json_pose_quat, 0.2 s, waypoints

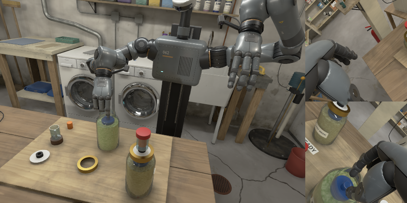R 566 -195 187, 0 1 -100, 94 34 0, 8, tips 17 29 124, 25 64 125, 6 44 73, -13 40 65. L 545 226 403, 0 0 -100, -100 0 0, 96, tips 17 13 122, 29 -106 123, 6 -107 125, -18 -107 121. Base. Camera 1100 115 563, -86 -20 -46, -28 96 9
{"right": {"position": [0.566, -0.195, 0.187], "rotation": [0.003, -0.574, -0.819, -0.004], "gripper": 0.008, "thumb": [0.017, 0.029, 0.124], "index": [0.025, 0.064, 0.125], "middle": [0.006, 0.044, 0.073], "ring": [-0.013, 0.040, 0.065]}, "left": {"position": [0.545, 0.226, 0.403], "rotation": [0.001, -0.707, 0.707, -0.002], "gripper": 0.096, "thumb": [0.017, 0.013, 0.122], "index": [0.029, -0.106, 0.123], "middle": [0.006, -0.107, 0.125], "ring": [-0.018, -0.107, 0.121]}, "base": [0.000, 0.000, 0.000]}

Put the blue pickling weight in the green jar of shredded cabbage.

{"right": {"position": [0.566, -0.195, 0.204], "rotation": [-0.001, -0.574, -0.819, 0.002], "gripper": 0.009, "ring": [-0.013, 0.041, 0.065]}, "left": {"position": [0.545, 0.225, 0.403], "rotation": [0.000, -0.707, 0.707, 0.000]}}
